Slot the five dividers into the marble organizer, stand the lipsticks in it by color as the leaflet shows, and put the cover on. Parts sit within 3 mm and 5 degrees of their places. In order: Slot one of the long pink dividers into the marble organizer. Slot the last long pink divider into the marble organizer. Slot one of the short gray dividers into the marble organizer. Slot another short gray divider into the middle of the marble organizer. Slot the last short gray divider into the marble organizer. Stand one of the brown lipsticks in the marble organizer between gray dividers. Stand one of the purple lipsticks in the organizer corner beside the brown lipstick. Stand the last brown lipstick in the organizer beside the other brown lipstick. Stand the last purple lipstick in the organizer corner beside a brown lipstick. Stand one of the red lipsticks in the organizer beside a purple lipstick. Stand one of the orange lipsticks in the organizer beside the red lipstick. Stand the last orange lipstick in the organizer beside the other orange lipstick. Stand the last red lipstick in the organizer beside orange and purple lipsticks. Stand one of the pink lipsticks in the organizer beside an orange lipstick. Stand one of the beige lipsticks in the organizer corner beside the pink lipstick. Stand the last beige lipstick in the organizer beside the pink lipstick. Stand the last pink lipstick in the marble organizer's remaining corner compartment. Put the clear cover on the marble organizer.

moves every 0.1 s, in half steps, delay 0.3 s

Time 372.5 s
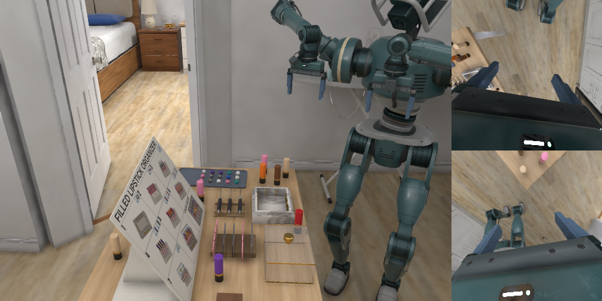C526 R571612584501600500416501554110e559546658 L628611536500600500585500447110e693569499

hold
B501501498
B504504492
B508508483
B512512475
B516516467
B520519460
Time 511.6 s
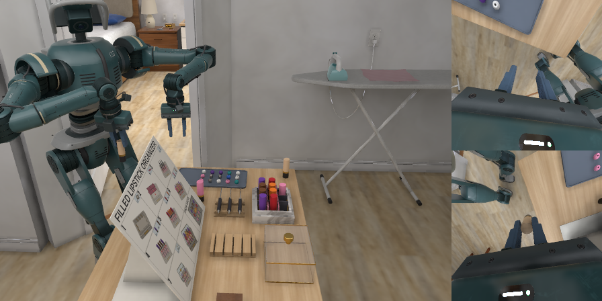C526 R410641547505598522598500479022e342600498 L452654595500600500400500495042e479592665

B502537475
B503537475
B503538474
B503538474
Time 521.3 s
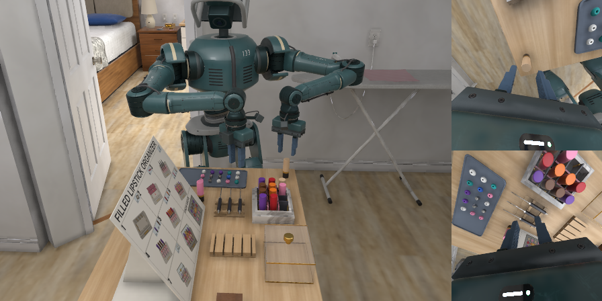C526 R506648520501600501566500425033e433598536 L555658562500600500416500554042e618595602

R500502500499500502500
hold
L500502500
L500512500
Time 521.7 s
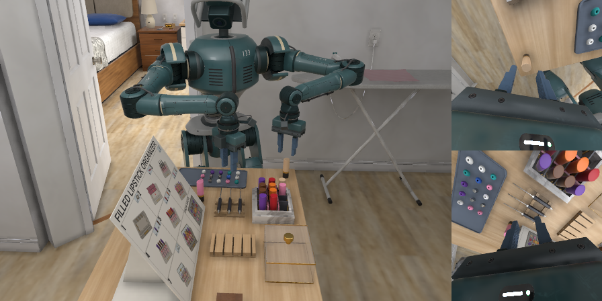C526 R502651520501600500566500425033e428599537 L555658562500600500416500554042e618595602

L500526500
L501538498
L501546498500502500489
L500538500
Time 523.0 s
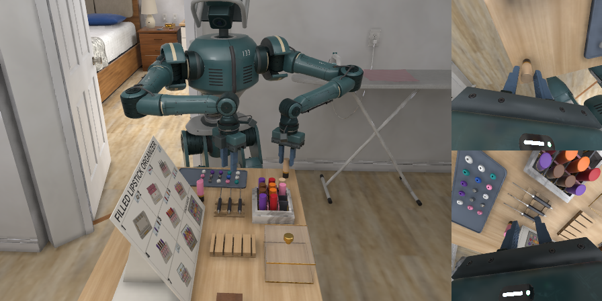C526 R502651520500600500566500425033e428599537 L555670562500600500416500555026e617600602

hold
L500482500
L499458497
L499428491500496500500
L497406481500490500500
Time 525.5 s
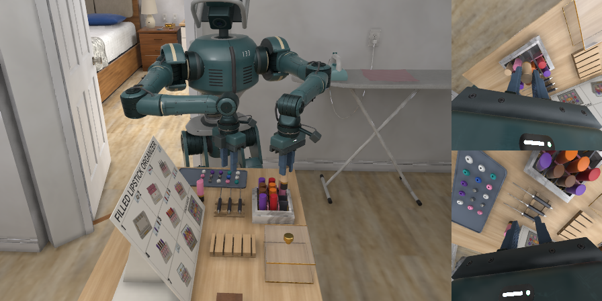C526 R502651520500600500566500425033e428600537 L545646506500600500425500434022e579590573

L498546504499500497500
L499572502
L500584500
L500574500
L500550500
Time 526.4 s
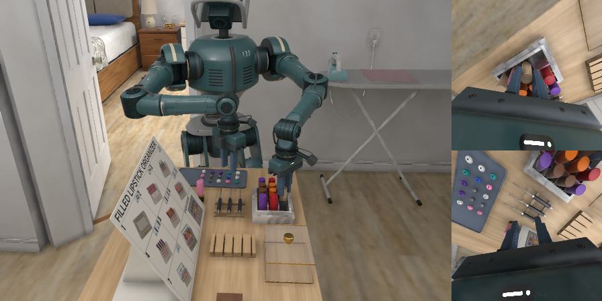C526 R502651520500600500566500425033e428600537 L545666506501600500425500434022e578600573

hold
hold
hold
R494490508 L500476500
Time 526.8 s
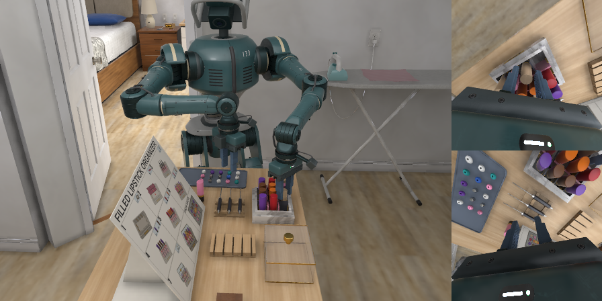C526 R502651520500600500566500425033e428600537 L545668506501600500425501434033e577601573

R486480523 L503452503
R472478551 L514430523
R461486575 L530422547500500500509
R454498585 L549438574500498500500
R457508584 L560466596
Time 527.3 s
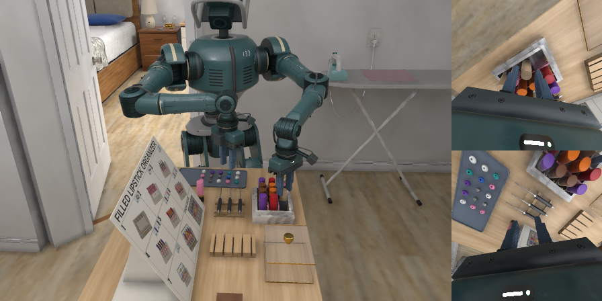C526 R500649522500600500566500425033e426599537 L545663506501600500425500434033e579598573

R469518561 L566486607502498501500
R482524534 L567496610502498501500
R492518514 L566500612502498501500
L566502612502496501500e577494597
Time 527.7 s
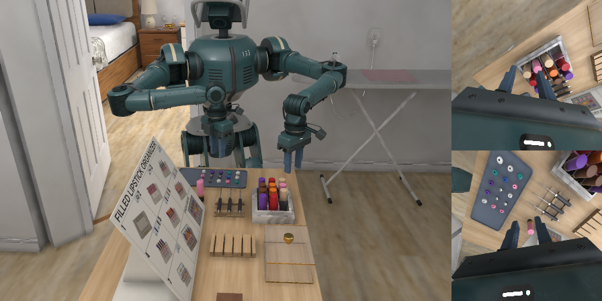C526 R491648539501600499566499425033e416599541 L554650521501600499426500433042e598591582

L567502610e569492604
L567502610504498502500
L567500610504498502500
L565502609
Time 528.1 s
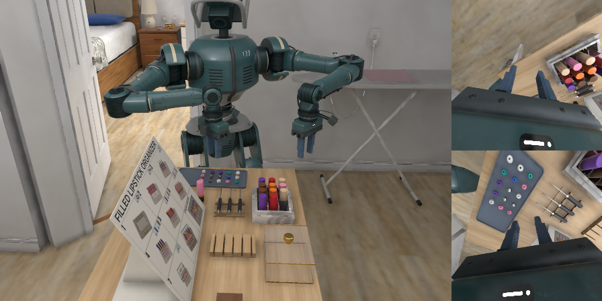C526 R489651544500600500566500425033e413601542 L569650544501600499427500432042e618590602

L563504608502498501500
L562508601
L547518576
L527524546
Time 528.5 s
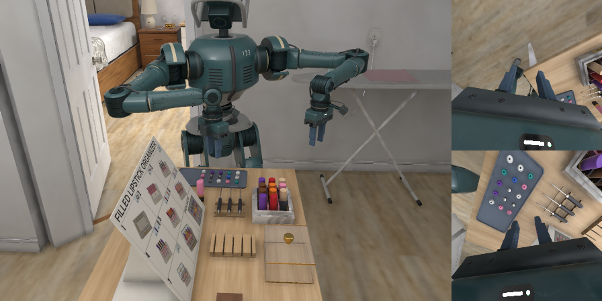C526 R489651544500600500566500425033e413601542 L583650568500600499428499431042e629590628

L511518520
L504506506
hold
hold
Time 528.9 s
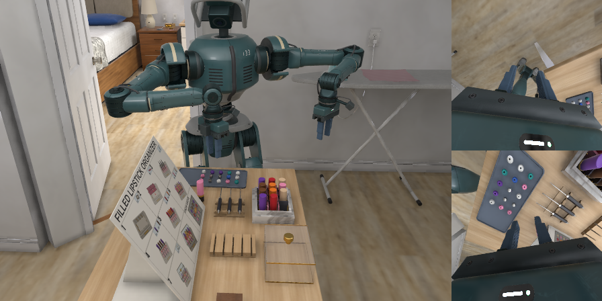C526 R489651544500600500566500425033e413601542 L593653584500600500429499430042e632591649

hold
B500500496
B500500489
R500500500 B500500480
L500500500 B500500472
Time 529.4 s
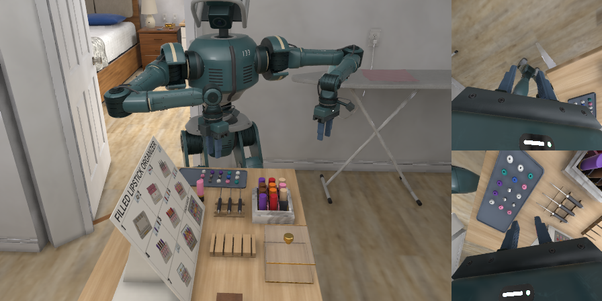C526 R489651544500600500566500425033e413601542 L594654585500600500429500430042e632591650

B500500464
B500500457
B500500450
B500500444
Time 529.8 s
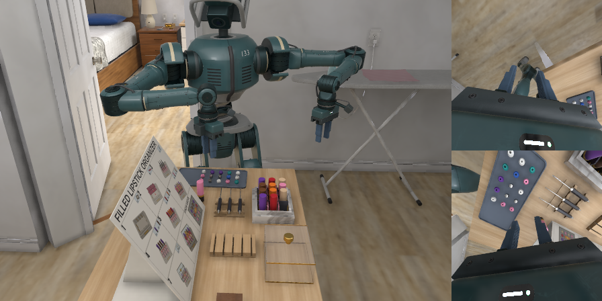C526 R484651544500600500562500421033e408601547 L591654580500600500425500434042e632591642

B500500438
B500500432
B500500428
B500500424
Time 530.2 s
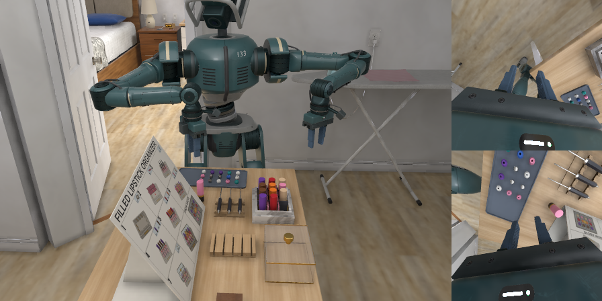C526 R470651547500600500549500413033e395601561 L581654566500600500416500446042e631591622

B500500422
B500500419
B500500417
B500500417
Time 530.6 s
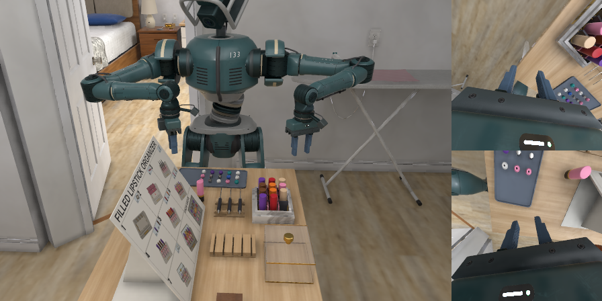C526 R450651555500600500529500404033e380601584 L562654550500600500406500465042e623591594

B500500418
B500500419
B500500421
B500500423
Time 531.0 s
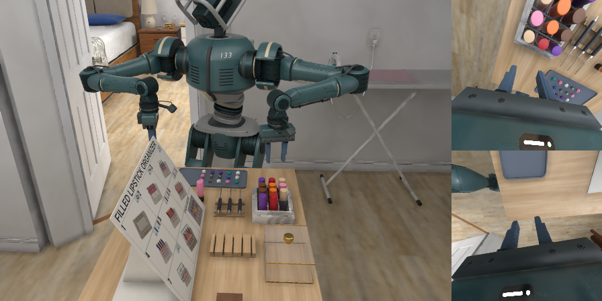C526 R430651569500600500505500400033e370601615 L538654536500600500401500490042e607591563

B500500428
B500500432
B500500437
B500500442
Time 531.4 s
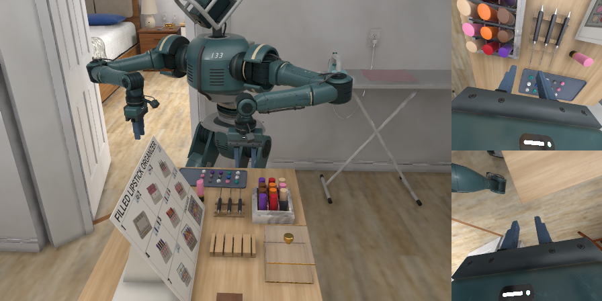C526 R414651587500600500481500402033e367601646 L511654529500600500401500514042e585591539

B500500449
B500500455
B500500463
B500500471
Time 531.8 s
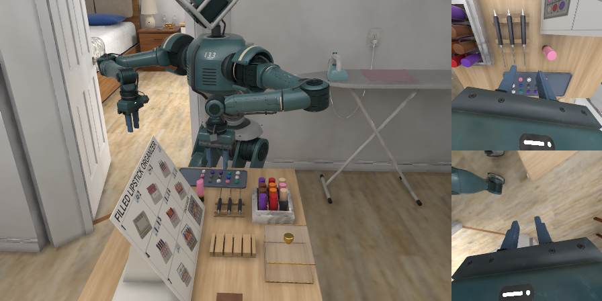C526 R405651604500600500462500407033e370601671 L489654528500600500406500533042e564591523

B500500479
B500500486
hold
hold
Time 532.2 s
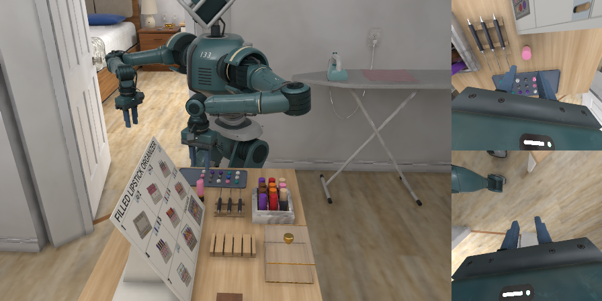C526 R402651614500600500452500413033e374601685 L476654530500600500410500544042e550591516

hold
L509504484500498500500
L517510468500496500500
L517520468
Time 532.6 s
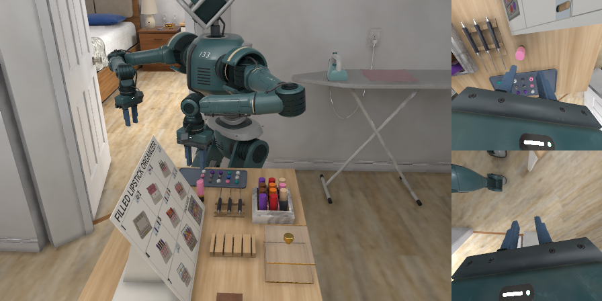C526 R401651617500600500449500414033e376601688 L473654530500600500411500546042e547591515

L512528477500498500500
L505520487
hold
hold
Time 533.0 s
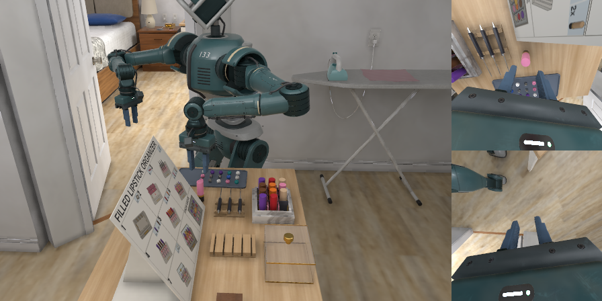C526 R401651617500600500449500414033e376601688 L476656525500600500410500544042e550591516

hold
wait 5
L496512500
L494526500
L496538500
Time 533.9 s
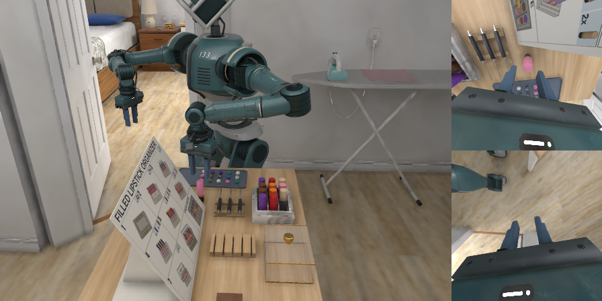C526 R401651617500600500449500414033e376601688 L477659524500600500410500544042e551592517

L497544501499500502489
L500538500
L500526500
L500512500
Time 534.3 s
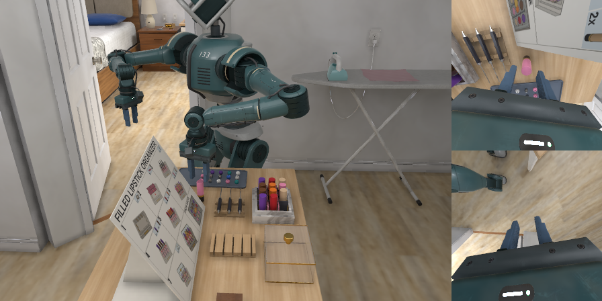C526 R401651617500600500449500414033e376601688 L476663524500600500410500544042e549593516

L500504500
hold
L500500500500500500482
hold
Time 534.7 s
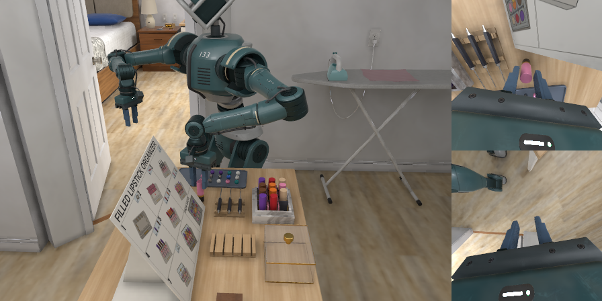C526 R401651617500600500449500414033e376601688 L475670524500600500410500544031e548594516

hold
hold
hold
hold
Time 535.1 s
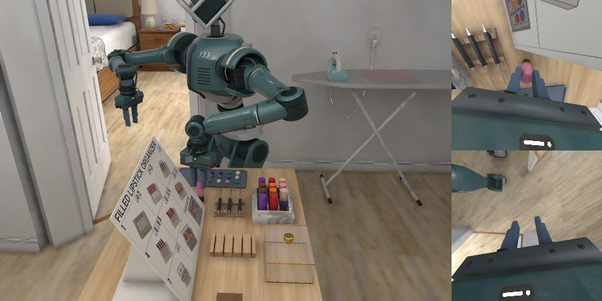C526 R401651617500600500449500414033e376601688 L476670524500600500410500544022e548594516

L500478500
L501450498
L510416496498494499500
L527396492501488498500
L556404480501472498500
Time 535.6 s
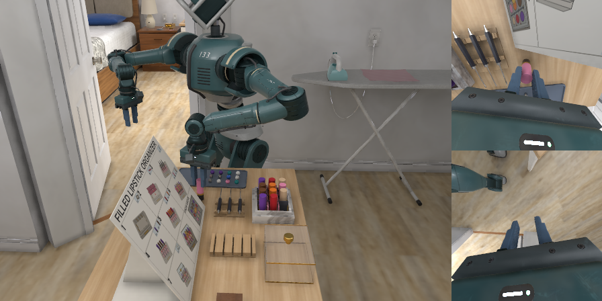C526 R401651617500600500449500414033e376601688 L475666524499600500410499544021e548594516

L585424468501456498500
L605454461500444500500
Re500500500 L615480457500438500500e595508580
L620494454501432498500e584514584
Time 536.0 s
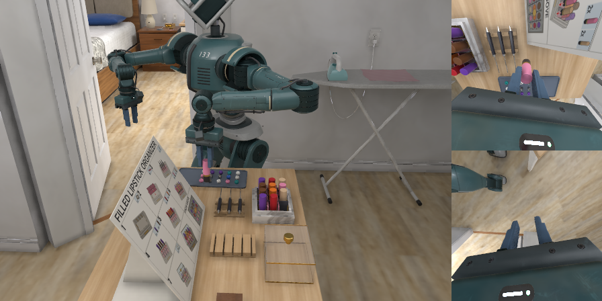C526 R401651617500600500449500414033e376601688 L484646520500600500404500529021e557590520

L620500454501430498500e570512583
L620502456499434497500e560508581
L620502456499438497500
L618504456500444500500
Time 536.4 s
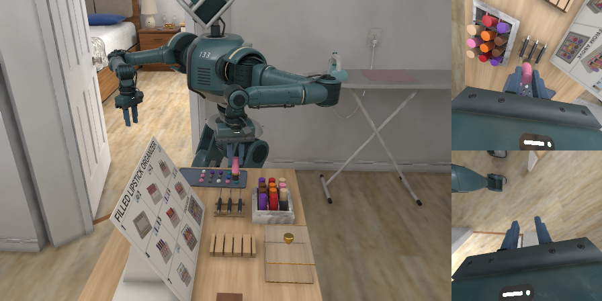C526 R401651617500600500449500414033e376601688 L509642511499600500402499482021e577592537

L610508459500454500500e526500552
L581516471499472497500e516504535
L546522482499488497500
L519516491
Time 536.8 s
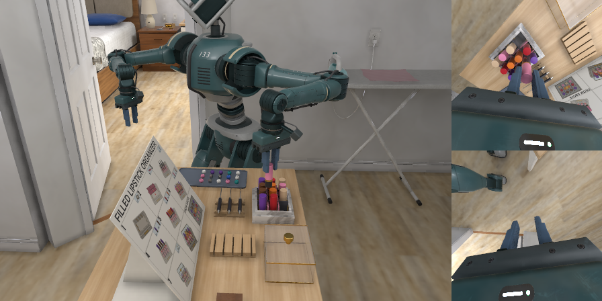C526 R401651617500600500449500414033e376600688 L535643501499600500419499441021e588592553

hold
L500500500
L500500500500500500500
hold
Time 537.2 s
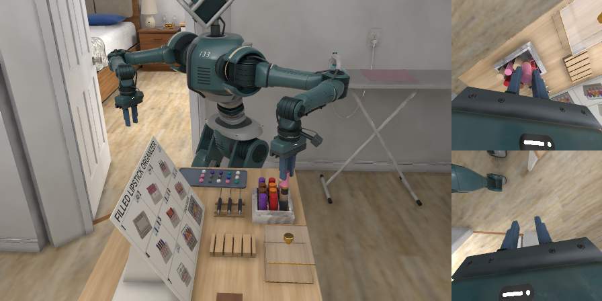C526 R401651617500600500449500414033e376600688 L544646498500600500425500434021e590593557

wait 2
L499522502
L497548501499500502500
L498572499e500508500
L500584500e499512497
L500572500
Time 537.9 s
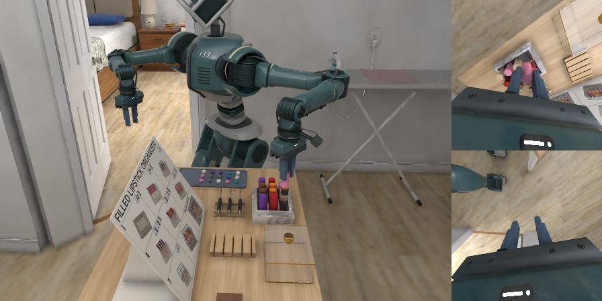C526 R401651617500600500449500414033e376600688 L544648498500600500425500434021e590593557

L500550500
L500528500
L500512500500500500511
hold
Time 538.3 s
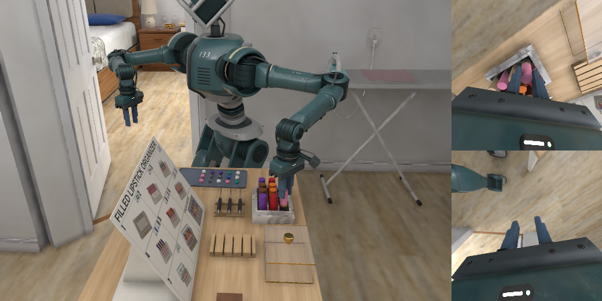C526 R401651617500600500449500414033e376600688 L544664498499600500425499434021e590594556

L500502500
hold
hold
hold
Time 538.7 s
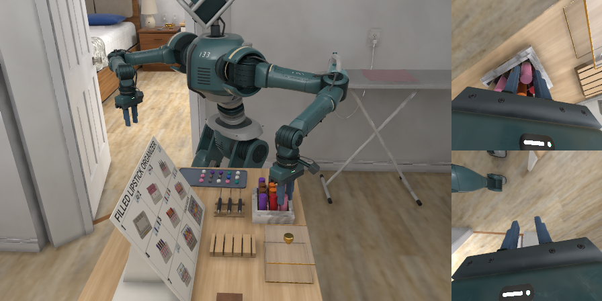C526 R401651617500600500449500414033e376600688 L544668498499600500425499434033e589594555

L500478500
L500454496
L497436475e497500492
L494428446500500500513e485504468
L493444413
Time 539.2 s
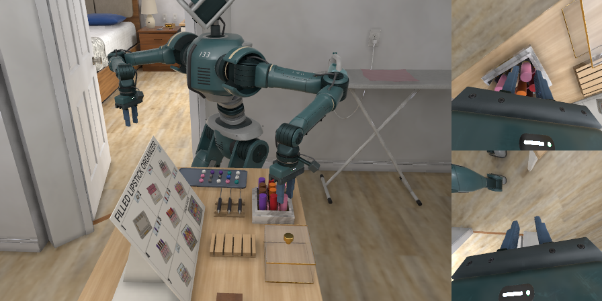C526 R401651617500600500449500414033e376600688 L544665497499600500425499433032e590594556

L491470390
L489490381
L488500378
L489506379499500497500
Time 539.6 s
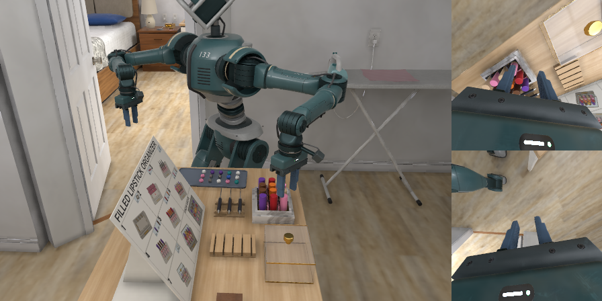C526 R401651617500600500449500414033e376601688 L543652483499600500425499433045e586594549

L493510387
L494518415
L496522451
L500516478
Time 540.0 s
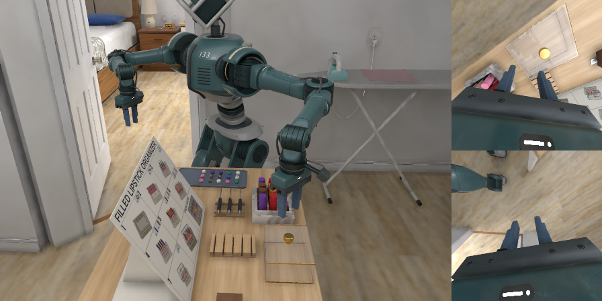C526 R401651617500600500449500414033e376601688 L540652458499600501425500434045e571591530

L501506492
hold
hold
hold
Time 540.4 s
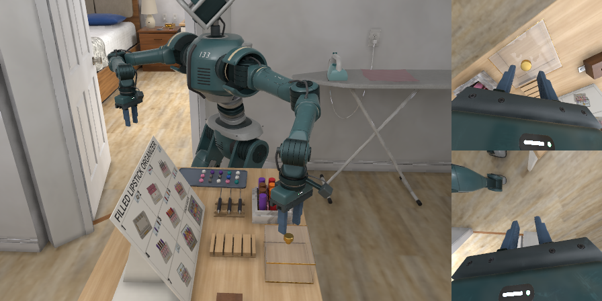C526 R401651617500600500449500414033e376601688 L539655448500600500425500433045e558591521

L502512501
L502526501
L500540500
L500548500500502500488
L500540500
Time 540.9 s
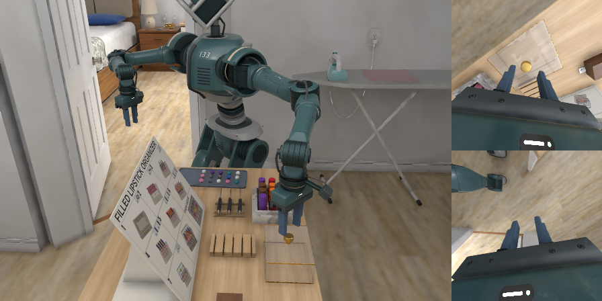C526 R401651617500600500449500414033e376601688 L539657448500600500425500433045e558591521

L502526501
hold
L500502500
hold
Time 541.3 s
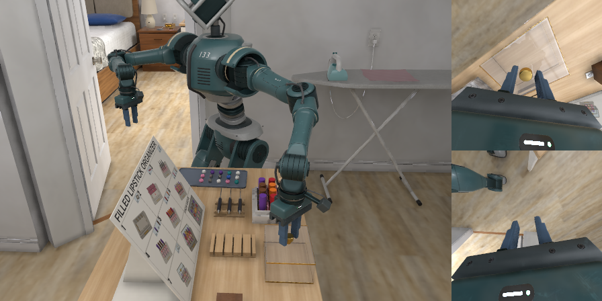C526 R401651617500600500449500414033e376601688 L539666448500600500425500434033e556592519

L500502500500500500479
hold
hold
hold
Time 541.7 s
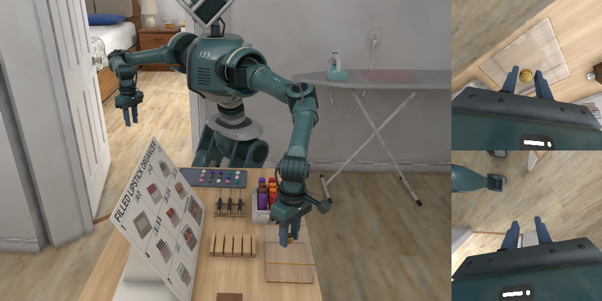C526 R401651617500600500449500414033e376601688 L539666448500600500425500434032e556592519

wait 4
L498500499
hold
hold
hold
L500480500
L500456500
L499422502
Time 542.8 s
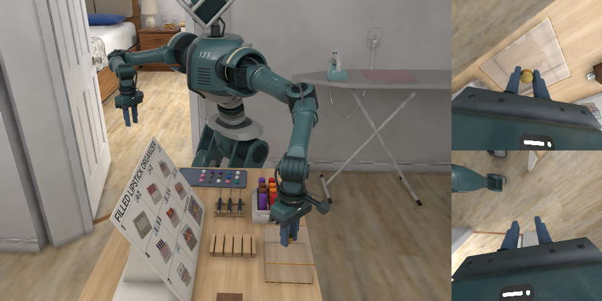C526 R401651617500600500449500414033e376601688 L539667448500600500425500434025e556592519

L498398510
L496392531
L498400553
Re501500498 L497426581e562514549
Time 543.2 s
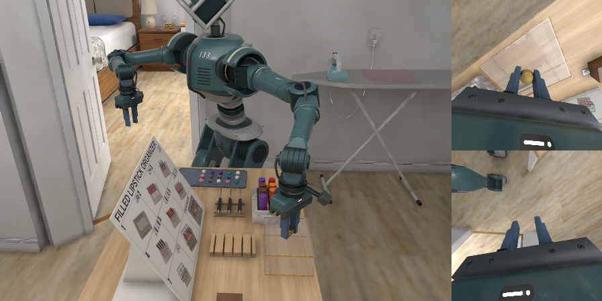C526 R401651617500600500449500414033e376601688 L539657448500600500425500434025e558591521

L494454604e566526560
L493478616
L494494621
L492500624e558506576
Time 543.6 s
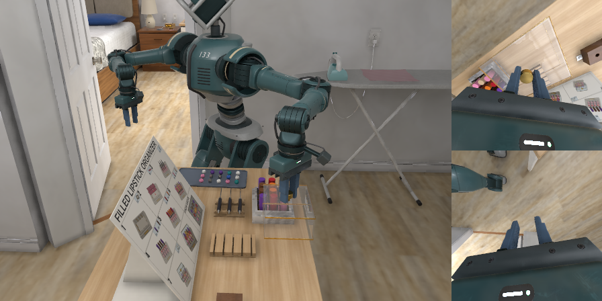C526 R401651617500600500449500414033e376601688 L539637459500600499425500434025e569591528

L492500624e554482579
L493504622e546476577
L492508614502500501500e542474578
L493520586e525484560
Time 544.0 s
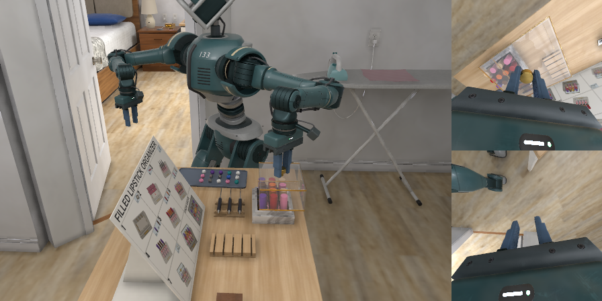C526 R401651617500600500449500414033e376600688 L537634485500600498425499434025e583595544

L494532556
L497538527
L501534509
L499520502
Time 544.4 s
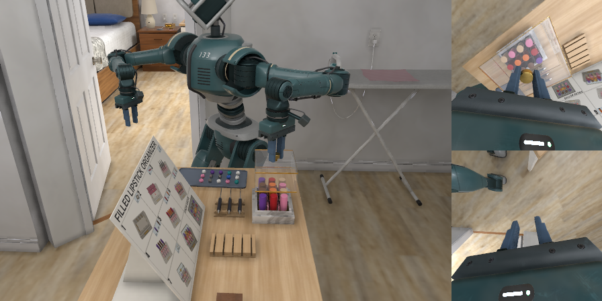C526 R401651617500600500449500414033e376601688 L536636507500600498425499434025e591591559

L500506500
hold
hold
hold
